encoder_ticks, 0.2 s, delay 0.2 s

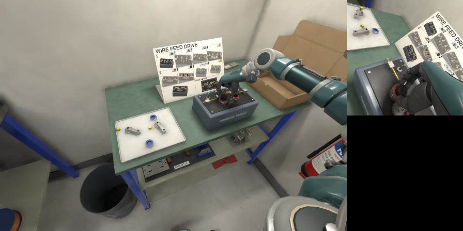R joints 68 80 -68 82 107 -59 -37, 536 -442 1001, -1 0 -100, 84 54 -1, 22, tips 15 26 124, 24 64 125, 6 62 126, -10 40 66, -21 39 60. Torso joints 722. Camera 127 -34 1442, 63 -24 -74, -36 -93 0
2825,2958,1274,2986,3269,1373,1630,22,15,26,124,24,64,125,6,62,126,-10,40,66,-21,39,60,722

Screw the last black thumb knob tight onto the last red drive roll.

2821,2988,1263,3064,3143,1437,1873,2,19,60,111,21,43,118,5,46,118,-10,40,61,-20,39,56,722
